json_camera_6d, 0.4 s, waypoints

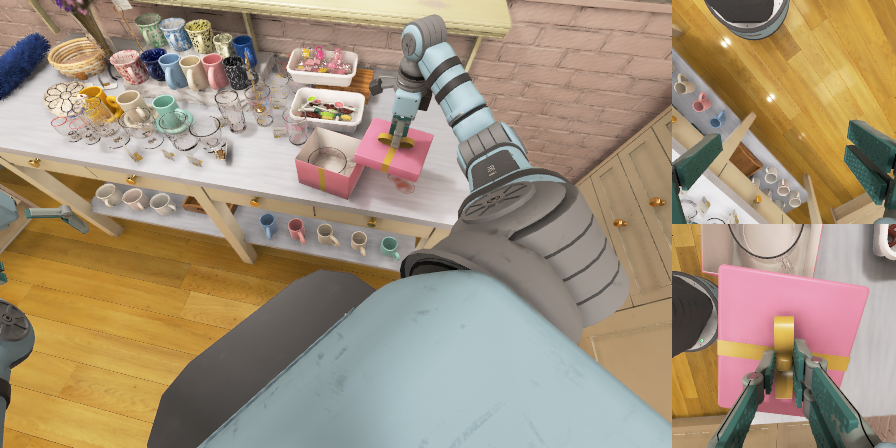R 154 -217 688, -1 48 87, 27 -84 47, 17. L -507 47 478, 0 50 86, -76 56 -33, 120. Camera 655, 0 -50 -86
{"right": {"position": [0.154, -0.217, 0.688], "rotation": [-0.962, -0.241, 0.127, 0.272, -0.841, 0.468], "gripper": 0.017}, "left": {"position": [-0.507, 0.047, 0.478], "rotation": [0.649, 0.658, -0.382, -0.760, 0.561, -0.327], "gripper": 0.120}}

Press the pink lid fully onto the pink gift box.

{"right": {"position": [0.013, -0.228, 0.696], "rotation": [-0.960, -0.266, 0.083, 0.277, -0.875, 0.398], "gripper": 0.000}, "left": {"position": [-0.508, 0.047, 0.478], "rotation": [0.649, 0.657, -0.383, -0.760, 0.562, -0.326], "gripper": 0.120}}
